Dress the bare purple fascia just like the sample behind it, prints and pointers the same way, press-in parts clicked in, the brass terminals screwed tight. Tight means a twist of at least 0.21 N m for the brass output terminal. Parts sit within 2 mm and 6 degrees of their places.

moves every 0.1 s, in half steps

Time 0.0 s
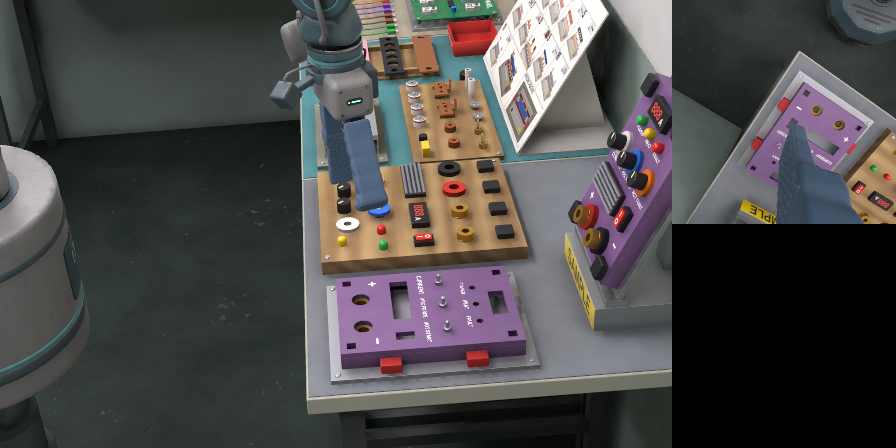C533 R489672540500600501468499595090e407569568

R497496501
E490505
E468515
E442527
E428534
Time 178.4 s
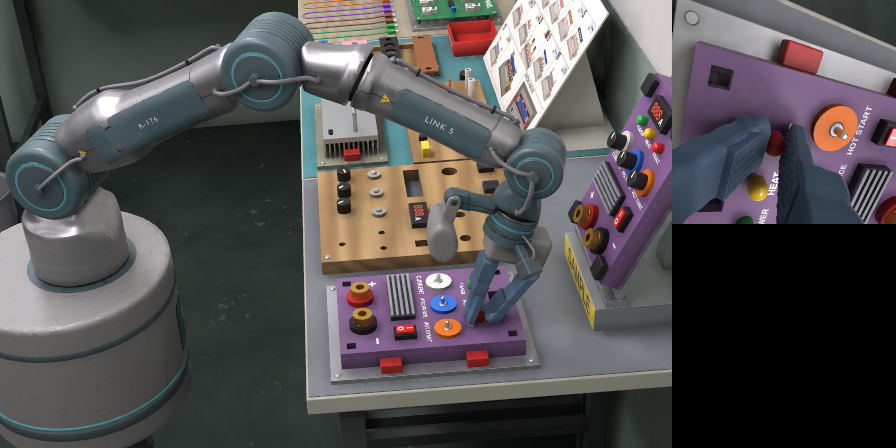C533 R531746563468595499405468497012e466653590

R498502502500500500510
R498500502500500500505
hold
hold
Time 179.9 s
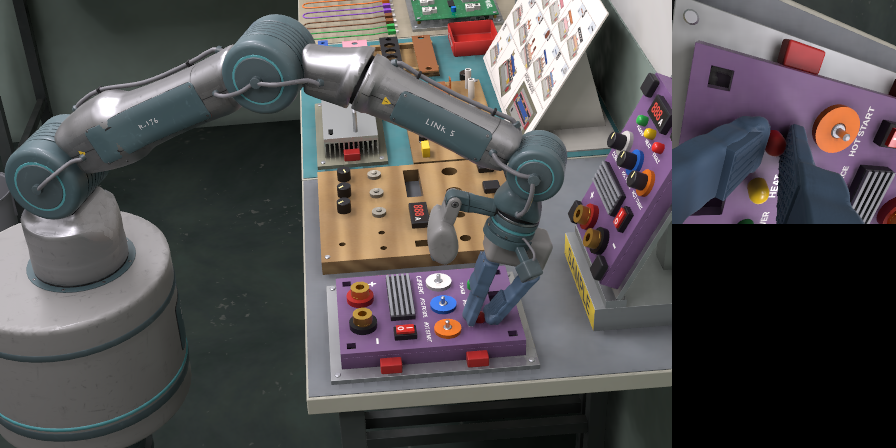C533 R531747563467594499406467497013e466654590

R498518502
hold
hold
R498506502
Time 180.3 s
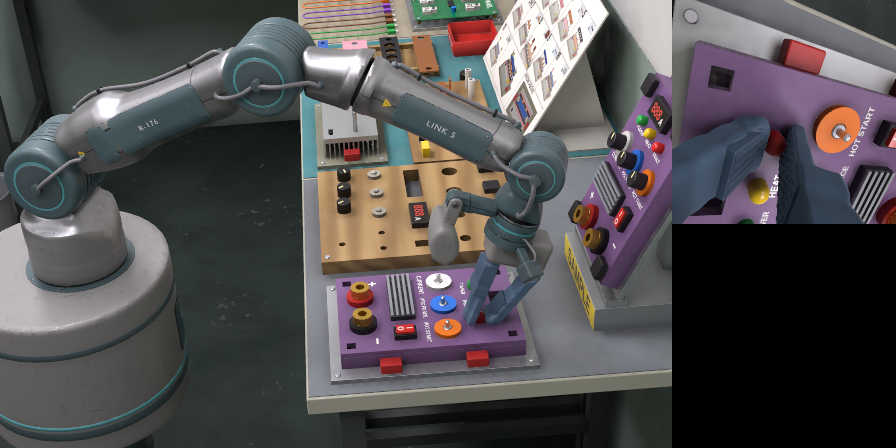C533 R531747563467594500406467496013e467655590

R498494502
R498492502
hold
hold
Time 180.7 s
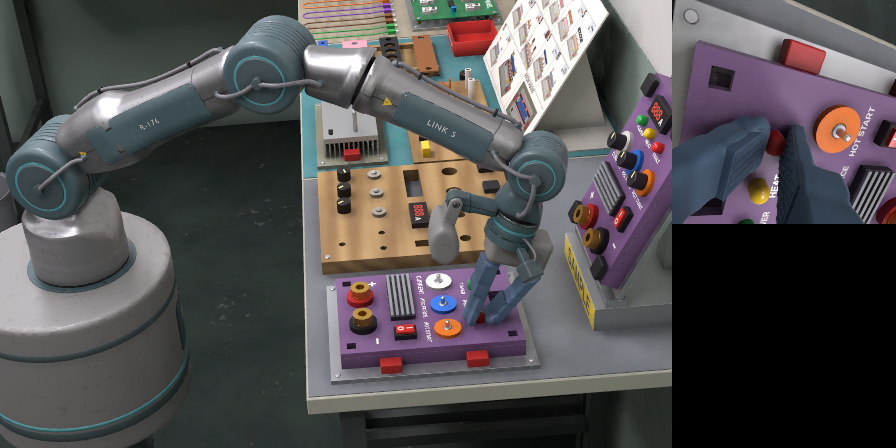C533 R531747563467594500406467497012e466654590

hold
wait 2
R498496502
R498496502498500498510
R498498502498500498506
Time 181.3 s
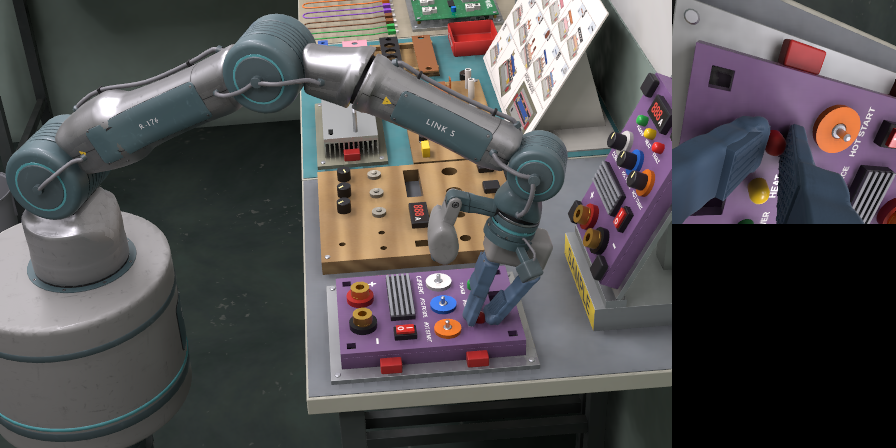C533 R531747563467594499406467497013e466653590

hold
hold
hold
hold
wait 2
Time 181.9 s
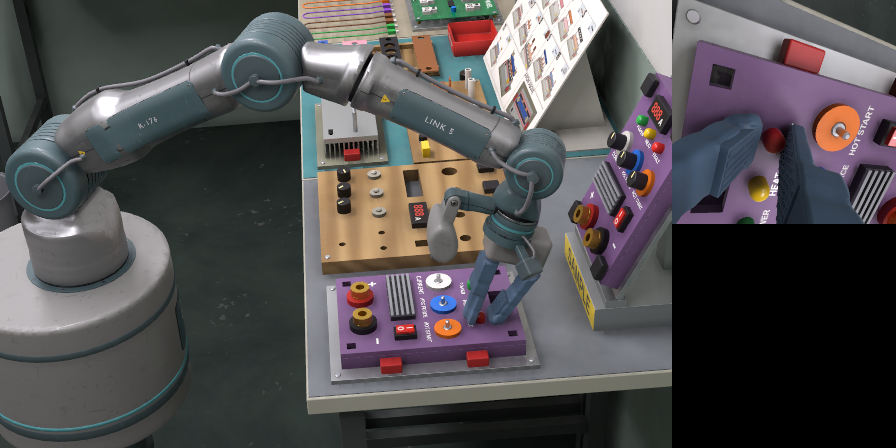C533 R531746564468595499405468497018e466653590

R496490500
R494476504500502500500
R489464524500512498500
R487460548500524496540
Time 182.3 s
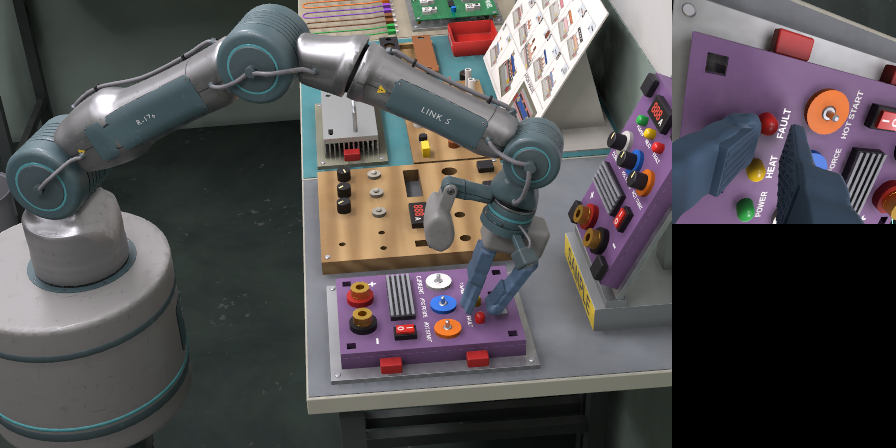C533 R530742566468595501405468502019e464650591

R484466578500540494540
R482476599500552492540
R479486612499558492540
R479490614498560490526
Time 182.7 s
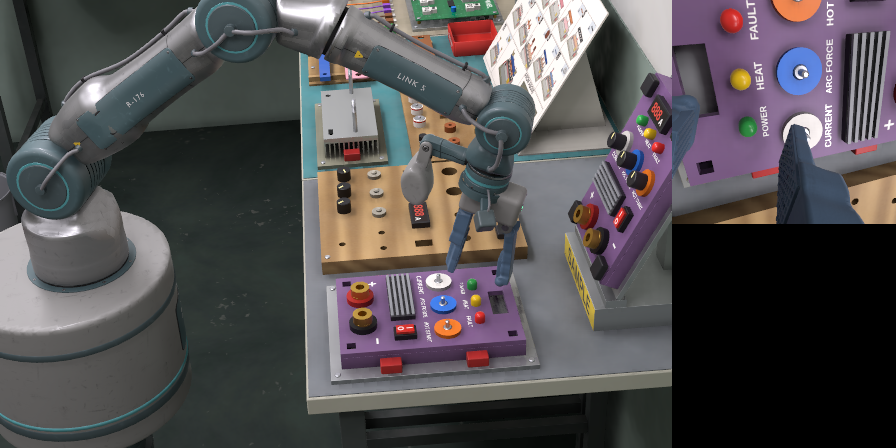C533 R526738587476596510411474537061e458638598

R480494616497562491500
R479496615496562491500
R480498613496560493500
R480500614497560493500
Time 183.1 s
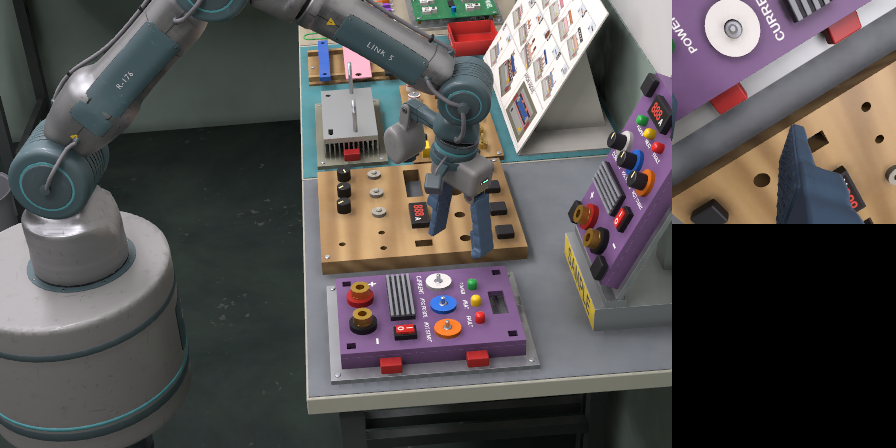C533 R522738610486598514435481573071e450628608

R481504613496560493500
R479506613495560493500
R480508610493560496500
R480510606493558497500
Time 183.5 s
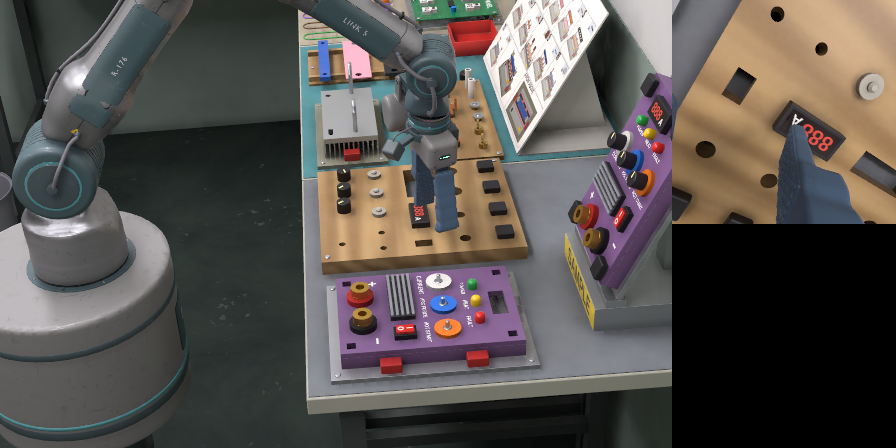C533 R519739630495599513466486593071e443622619

R483516589494548498500
R485518570497538497500
R489518545498526498500
R494514526500514500500
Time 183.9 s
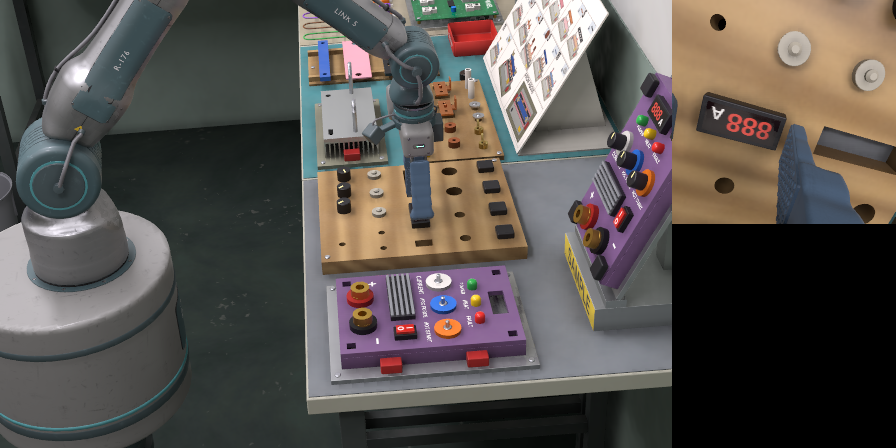C533 R516744646500600509496491599071e442621627

hold
R498502502
hold
hold
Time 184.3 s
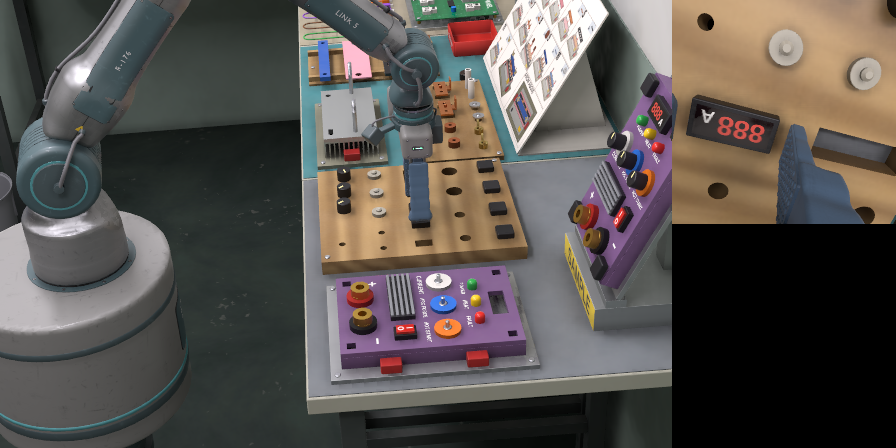C533 R516745647499600510496490599071e442622627

hold
hold
R498498498
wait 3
R500504498500502498500
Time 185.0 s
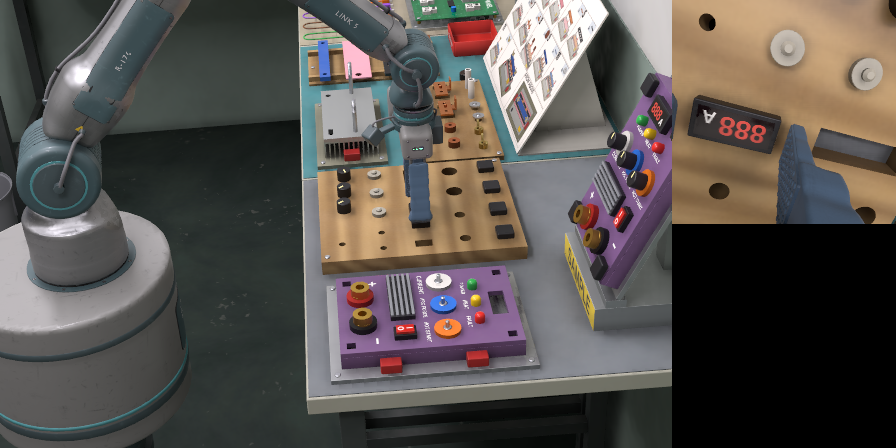C533 R516745646499600510496490599071e442622627

R502512496
R502518496
R500520498
R498514498
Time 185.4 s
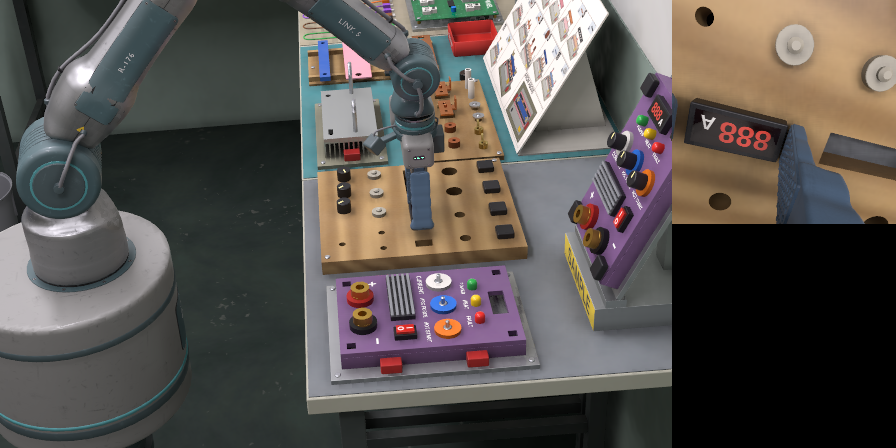C533 R517748646500600510497490599071e444623627

R498508498
hold
hold
R498498500500500500482
hold
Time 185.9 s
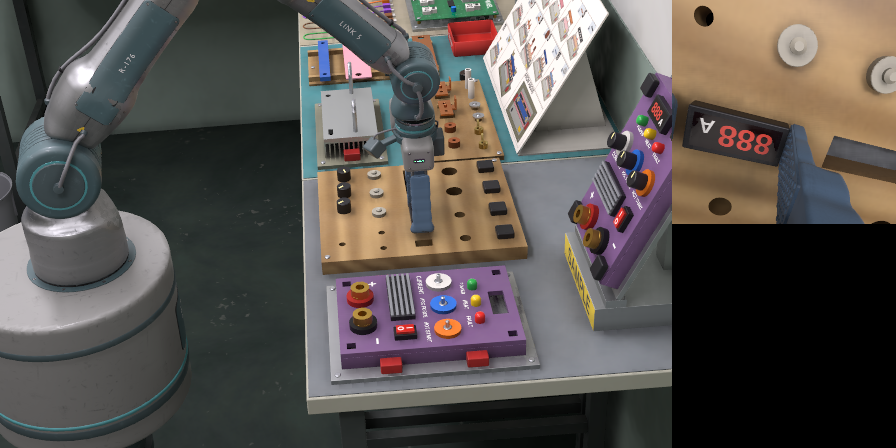C533 R517750645500600510497490599071e445624627

hold
hold
hold
hold
R498488500
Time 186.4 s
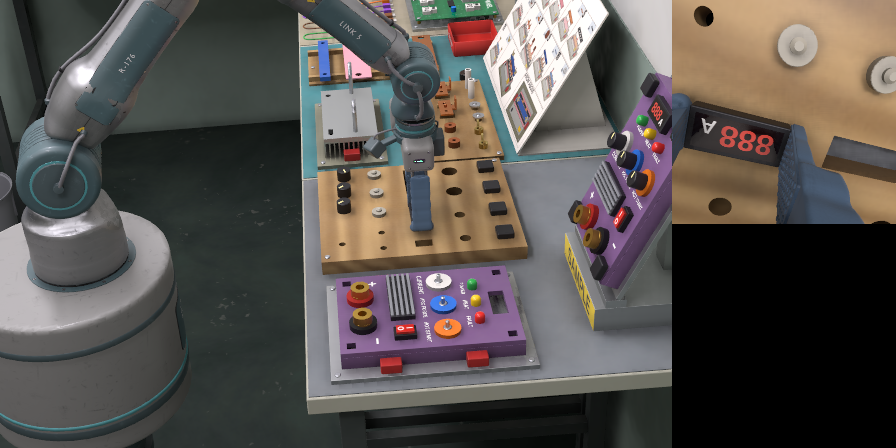C533 R517750645500600510497490599063e445624627

R498476496
R504462480
R513458460
R524464435
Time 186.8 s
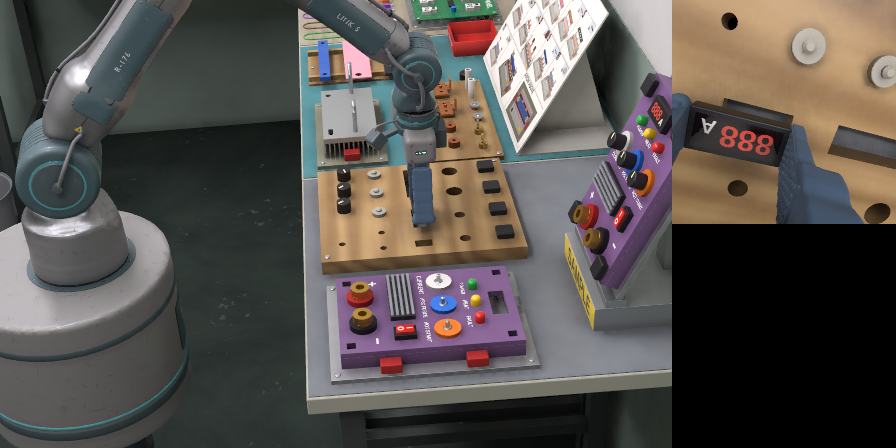C533 R518743642500600510497490599063e443622625

R530472415
R534480401
R535484397
R535488397498500502500
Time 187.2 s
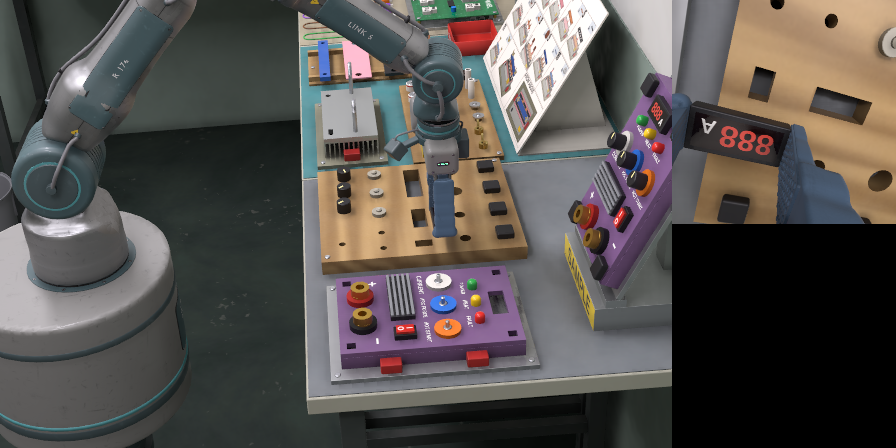C533 R525739622500599511497489599063e445623616

R537490399
R537494399
R535496399
R535500401
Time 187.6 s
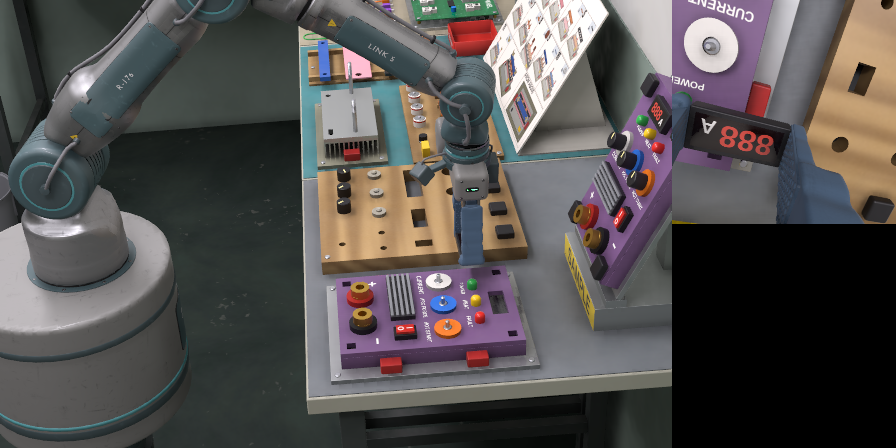C533 R532738604499599510497490599063e451629606

R533502405
R528510419
R522514437
R511516462
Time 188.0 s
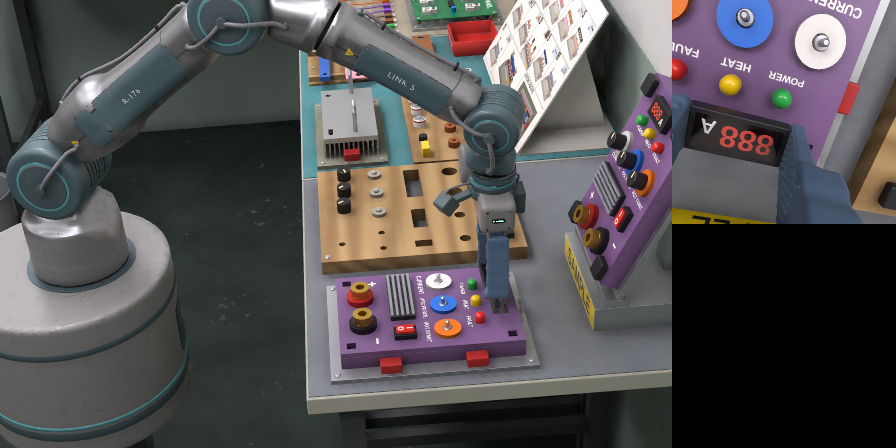C533 R540740584499599510497490599063e456636598

R504514482
R500508496
hold
hold
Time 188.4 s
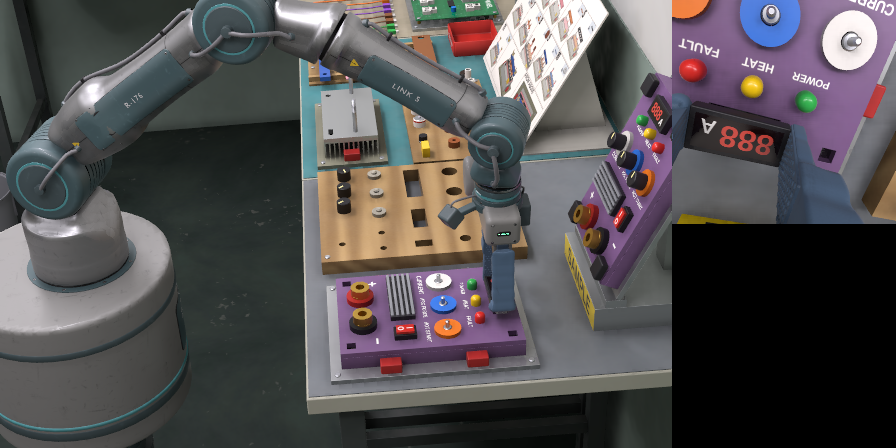C533 R540743581499600510497490599063e457638596

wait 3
R498496502
R498496504
hold
hold
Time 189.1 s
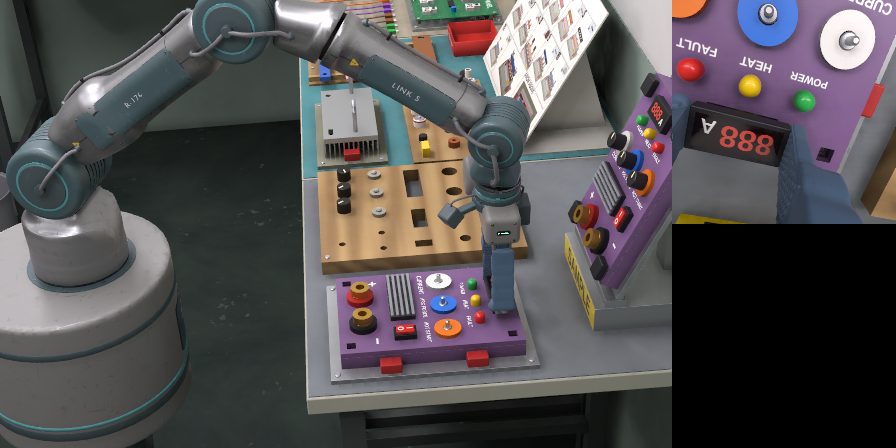C533 R540743582499600510497490599063e457638596

hold
R498502500
R498506500
R498510500
R498510500500500498500
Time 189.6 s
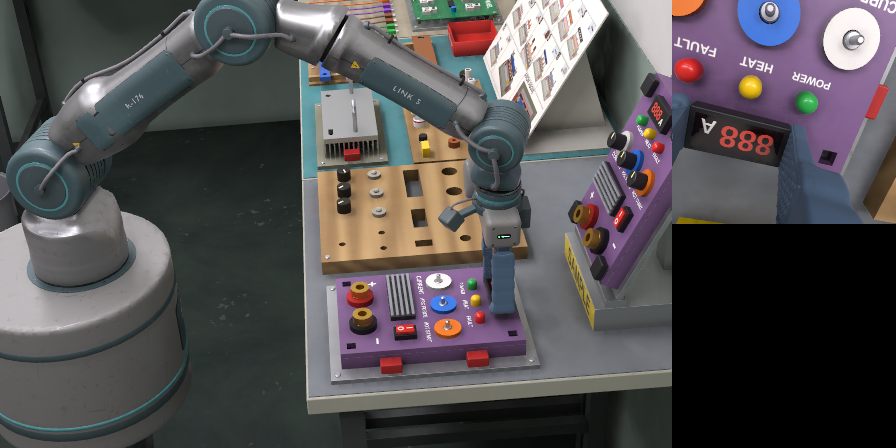C533 R541744581499600510497490599063e458639596

R498506500
hold
hold
R498502502
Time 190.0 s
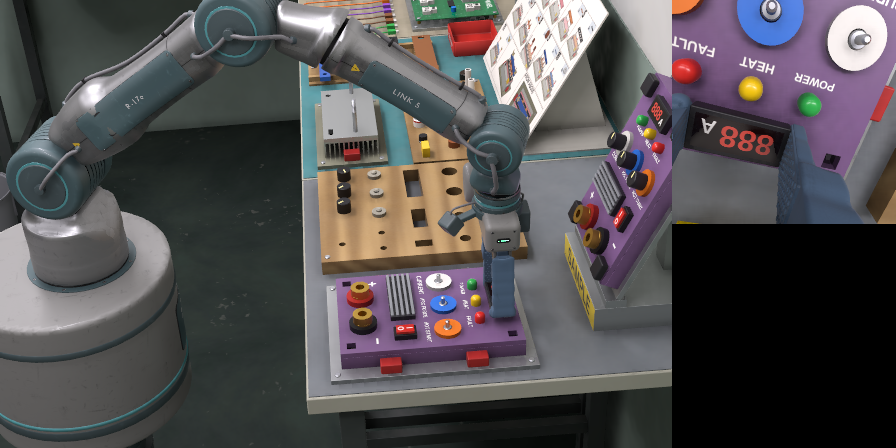C533 R541746581500599510497490599063e458639596

R498506502
R498514502
R498518502
R496520502
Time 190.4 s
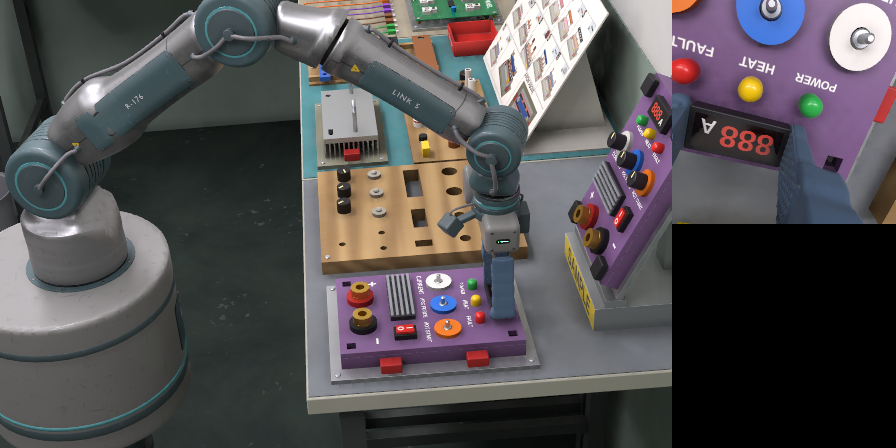C533 R541747581500600509497491600063e458639596

hold
hold
R496504502
R496492502
R496490502
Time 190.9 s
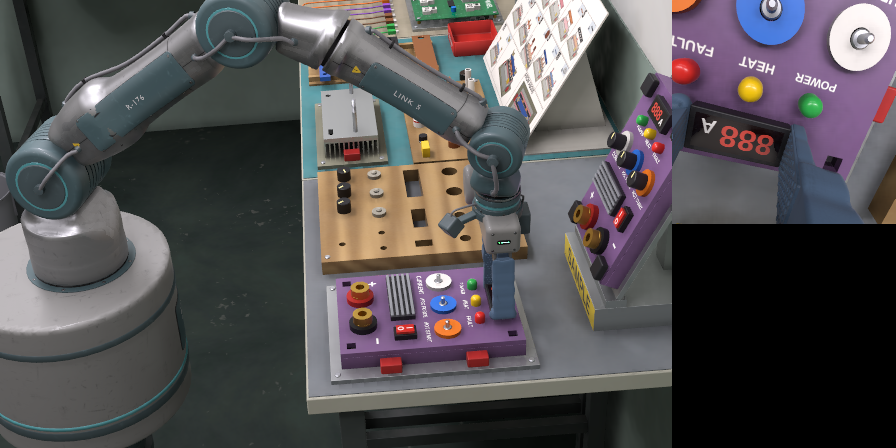C533 R541747581500600510497490599063e458639596

hold
hold
R498498500
hold
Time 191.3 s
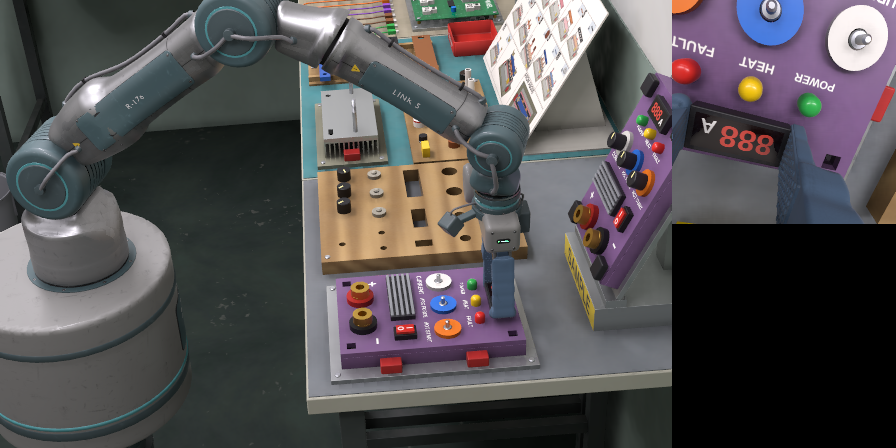C533 R541746581500599510497490599063e458639596

hold
hold
R498490502
R498486502
R498484502
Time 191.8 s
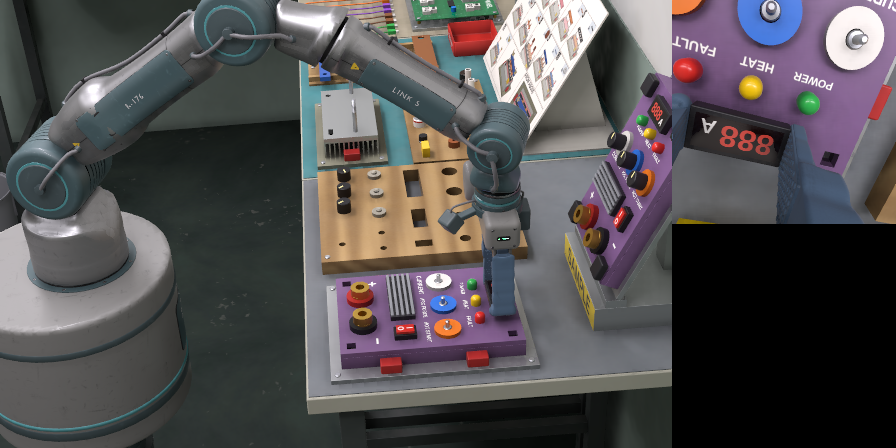C533 R541745581500600510497490599063e458639596

R498486502
hold
hold
hold
R498498500
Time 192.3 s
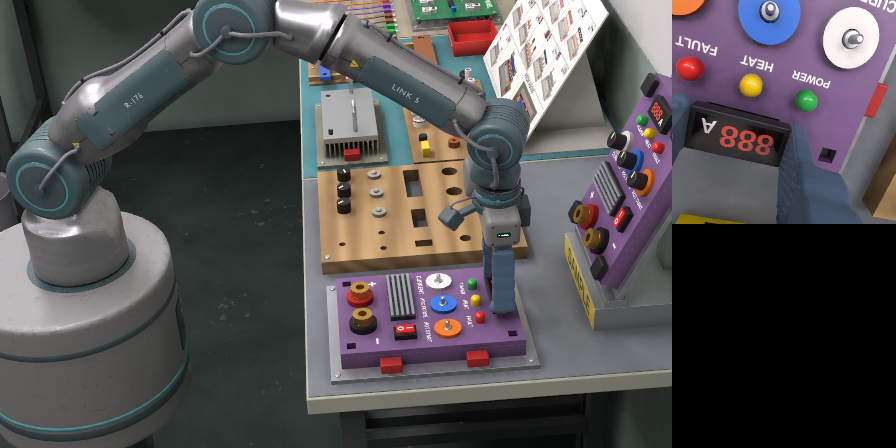C533 R541744581500600510497490599063e457638596

R498502500
R498506500
R496510500
hold
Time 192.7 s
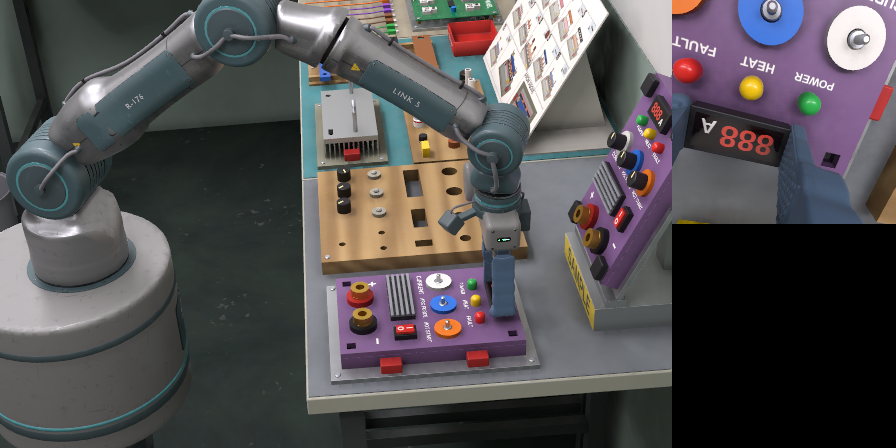C533 R541745581500600510497490599063e458639596

R498500502
hold
hold
R498502500
R498506500
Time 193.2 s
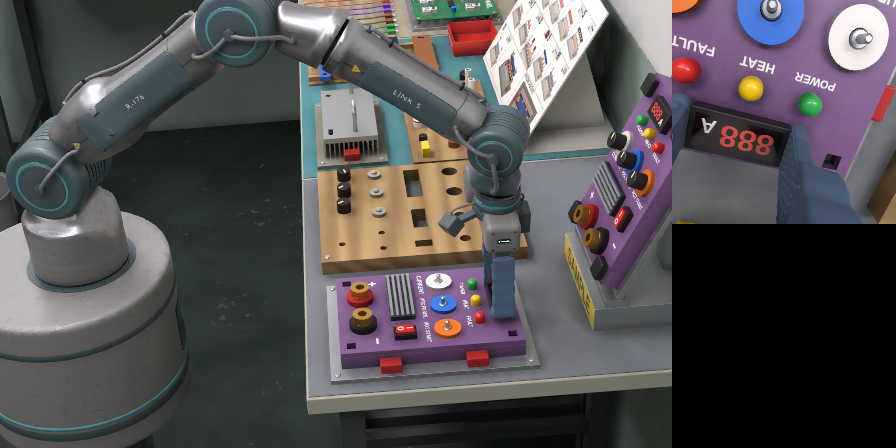C533 R541746581500600510497490599063e458639596

R498514502
R498522502
R498524502
hold
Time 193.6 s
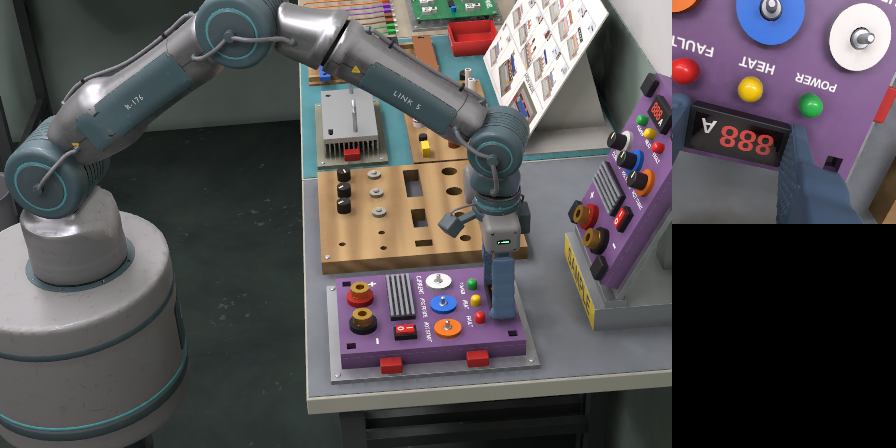C533 R541747581500600509497491600063e459640596

hold
R498506502
R498494502
R498490502
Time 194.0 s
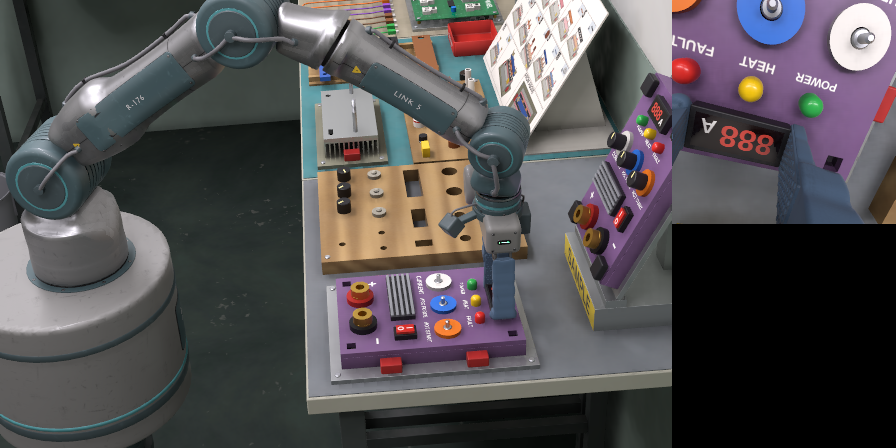C533 R541747581500600509497491600063e459640596

hold
hold
R498498500
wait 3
R498492502
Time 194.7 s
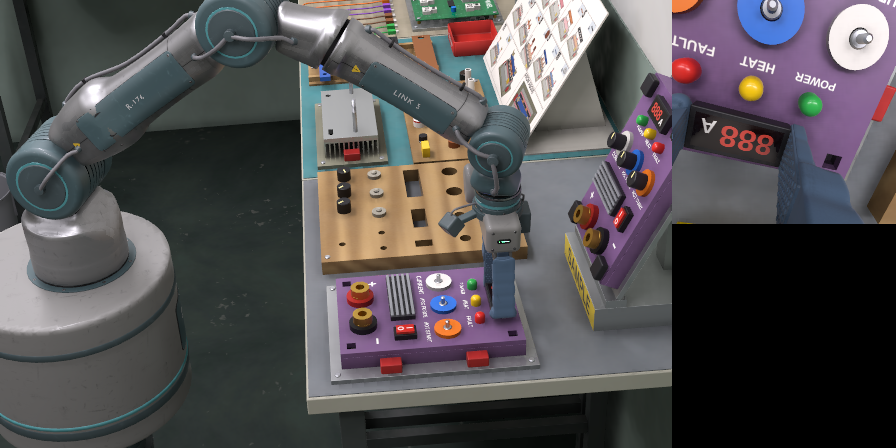C533 R541746581500599510497490599063e458639596

R496486502
R496482502
R498486500
R498492500
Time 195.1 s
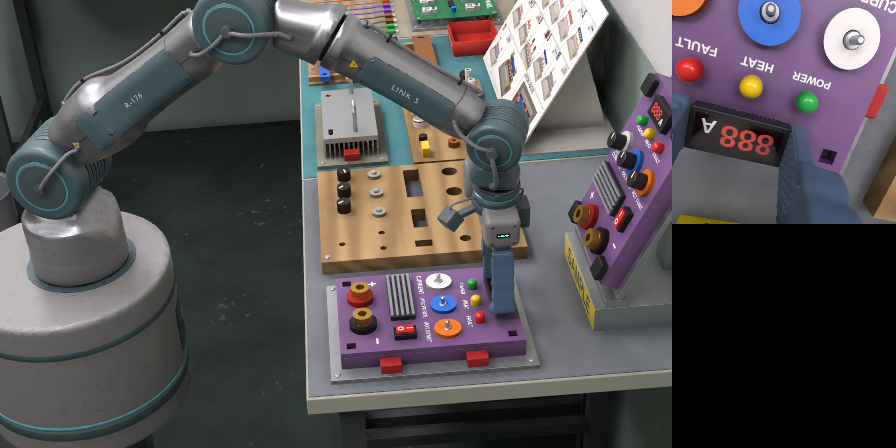C533 R541744581500600510497490599063e457638596

hold
hold
R498498502
R498502502
R498508502
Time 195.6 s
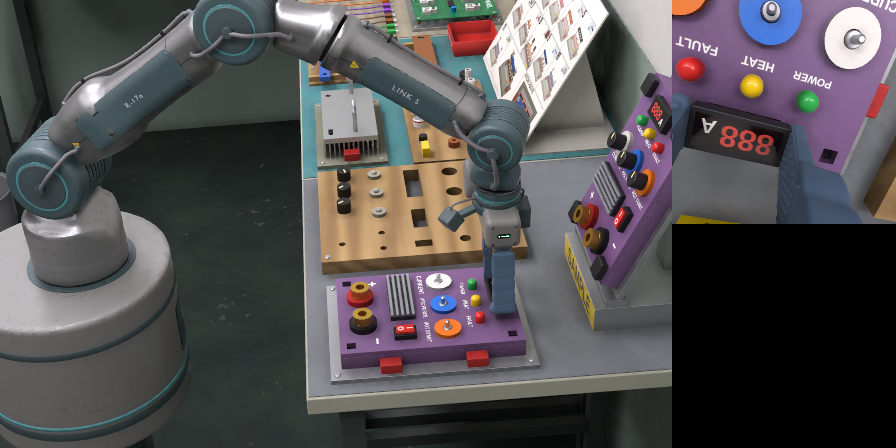C533 R541744581500600510497490599063e458638596

R498510502
hold
R498500500
hold
hold
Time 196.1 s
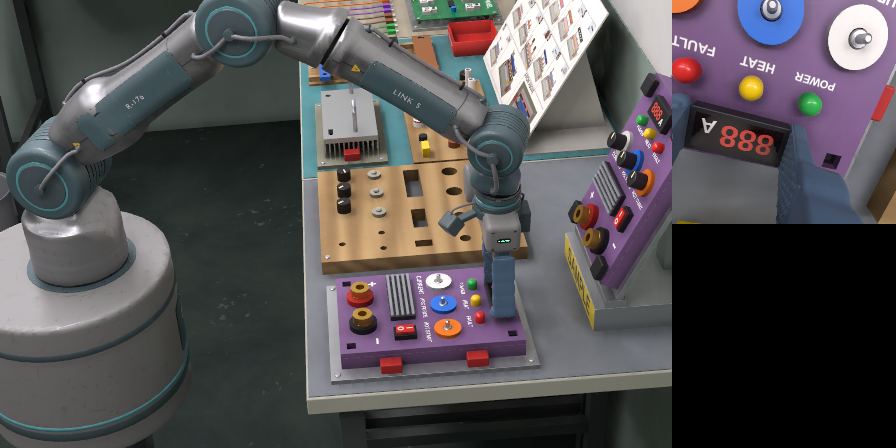C533 R541746581500599510497490599063e458639596

R496500502
R496506502
R498516502
R498526502
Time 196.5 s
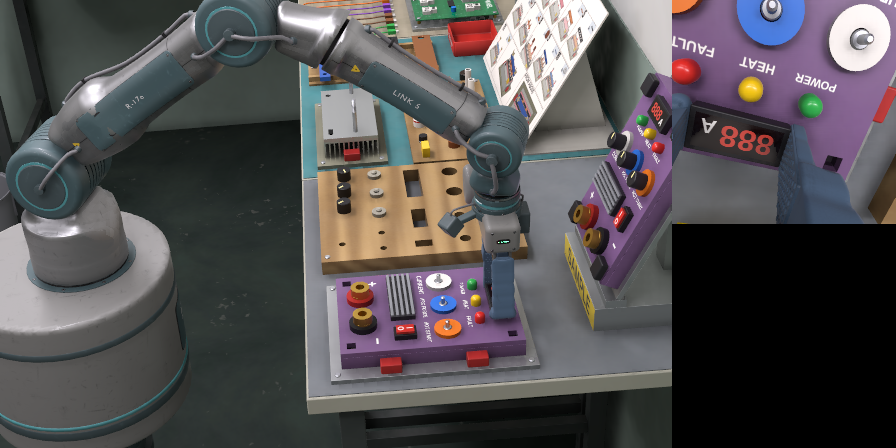C533 R541746581500600509497491600063e458639596

R498528502
hold
hold
R498510502
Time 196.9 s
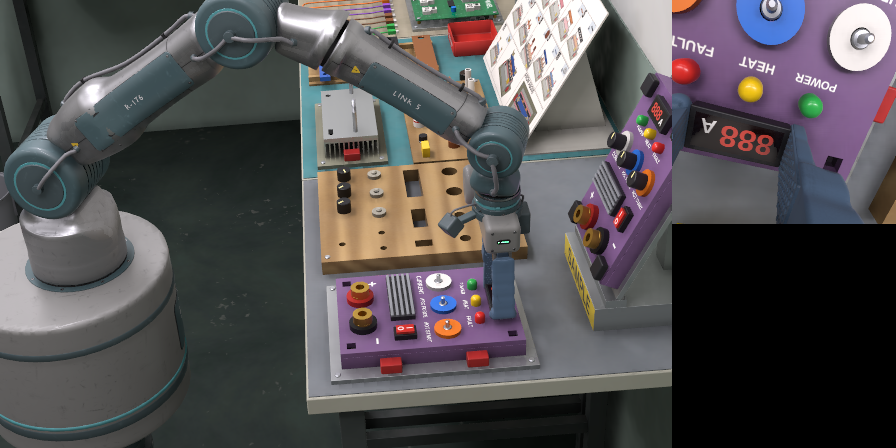C533 R541747581500600509497491600063e459640596

R498494502
R498490502
hold
R496496502
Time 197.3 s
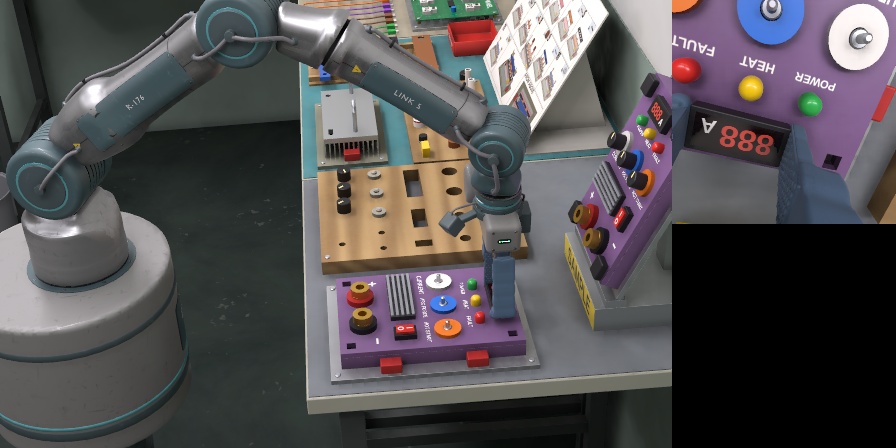C533 R541746581500600510497490599063e458639596

hold
hold
R498492500
R498486500
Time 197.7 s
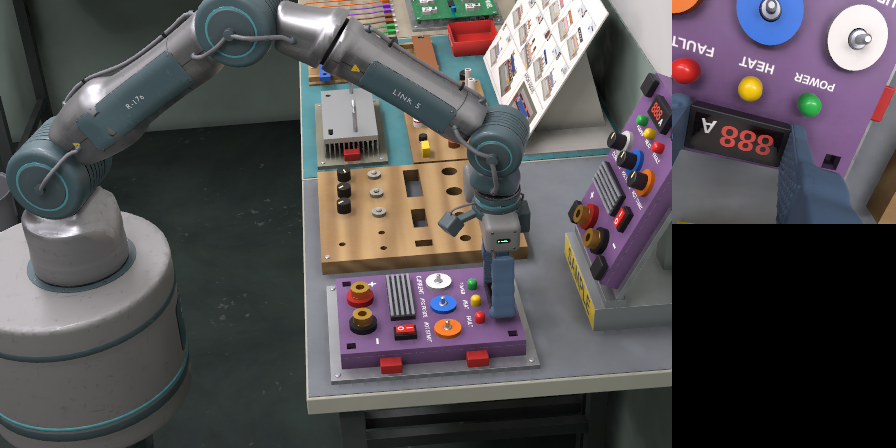C533 R541746581500600510497490599063e458639596

R498484500
R498486502
hold
hold
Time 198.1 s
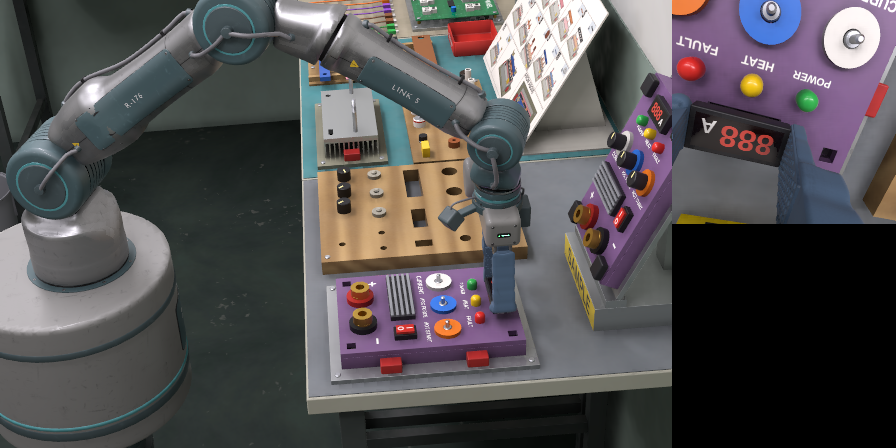C533 R541744581500600510497490599063e457638596

hold
hold
R496500500
R496506500
R498510502
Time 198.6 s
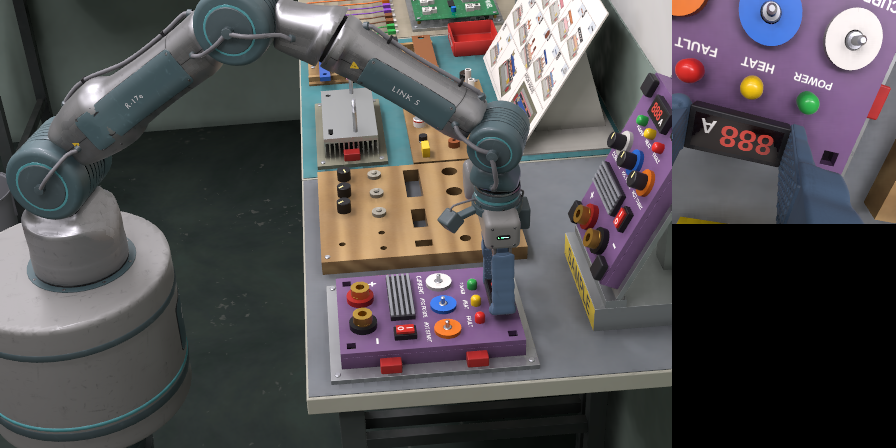C533 R541744581500600510497490599063e458638596

R498508502
R498502502
hold
hold
R498500502
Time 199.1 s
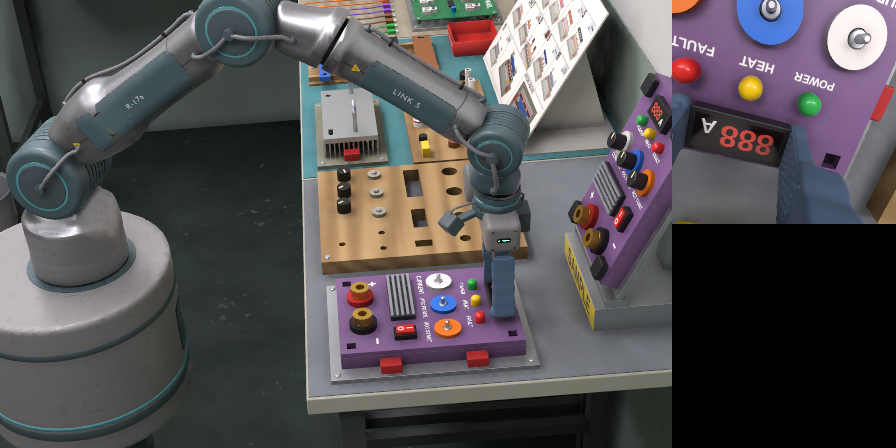C533 R541746581500600510497490599063e458639596

R498506502
R498518502
R498528502
R498530502
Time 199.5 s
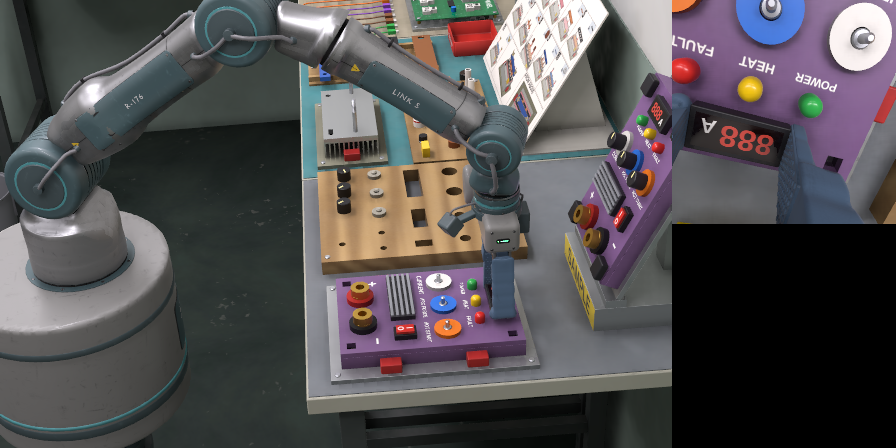C533 R541747581500600509497491600063e459640597

hold
R498528502502498500500
hold
hold
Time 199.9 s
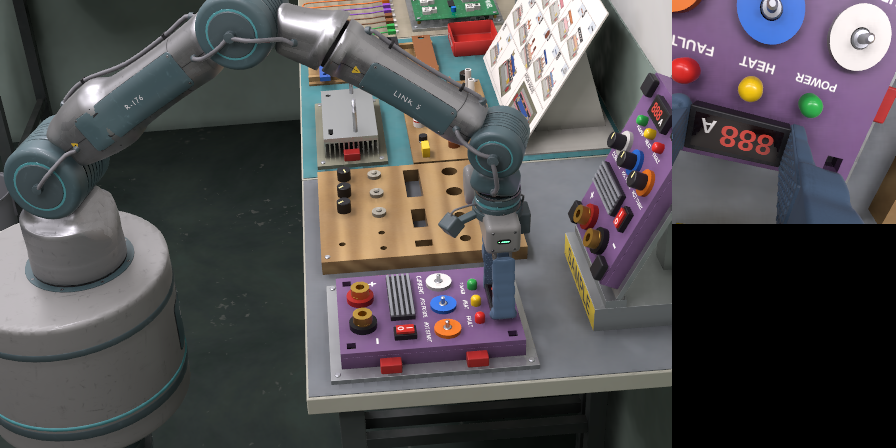C533 R541747581500600509497491600063e459640596

R498510502
R496496502
R496492502
hold
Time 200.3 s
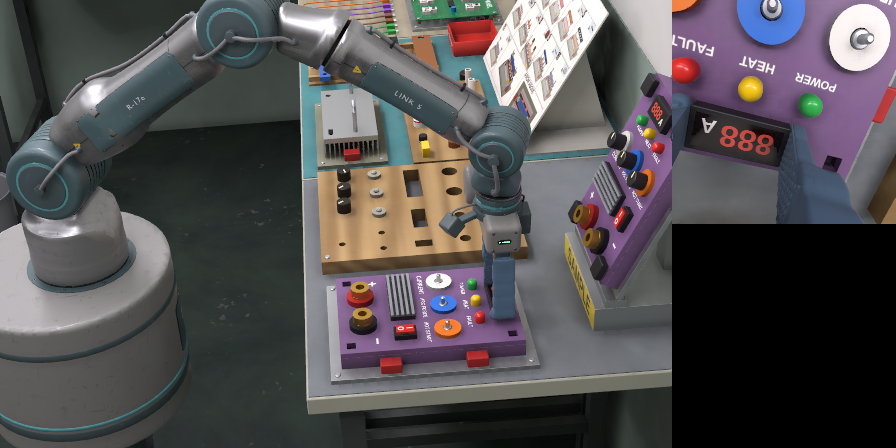C533 R541746581499600510496490599063e459640596

hold
hold
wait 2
R498490500
R498486502
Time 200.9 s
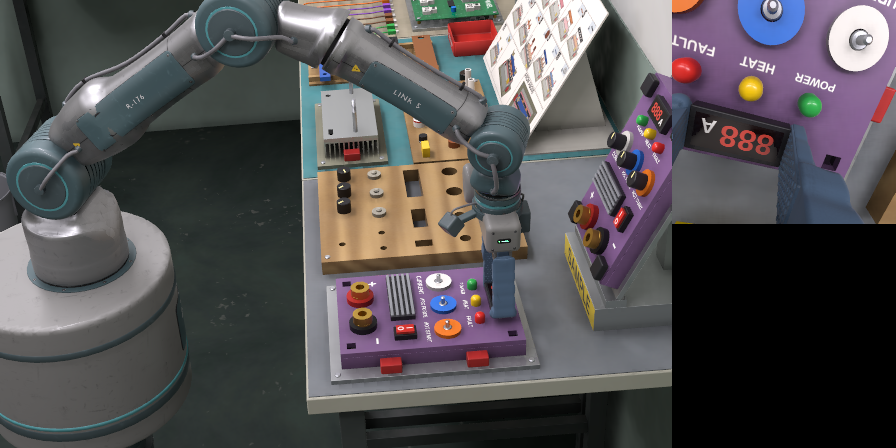C533 R541746581500600510496490599063e458639596

R498484502
R498486502
hold
hold
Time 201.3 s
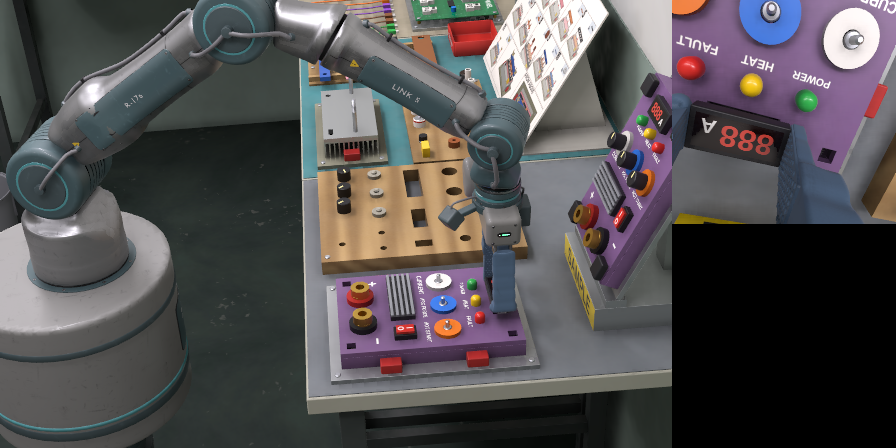C533 R541744581500600510496490599063e457638596

hold
R498500500
R498502500
R498506500500502500500
R498508502
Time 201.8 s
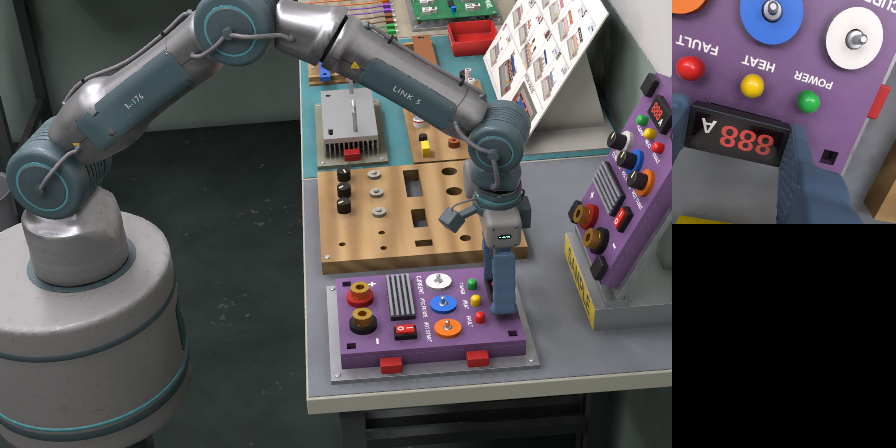C533 R541744581500600510497490599063e458639596

R498506502
hold
hold
R496500500
R496506500
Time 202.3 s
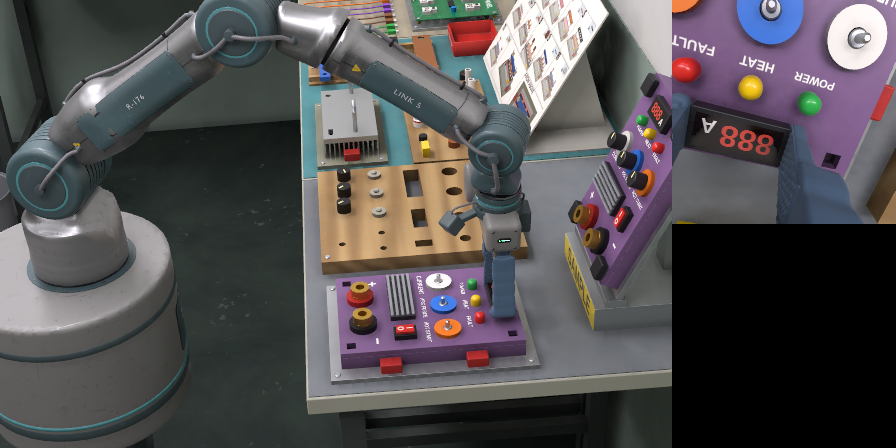C533 R541746581500600510497490599063e458639596

R498518500
R498528502
R498530502
hold
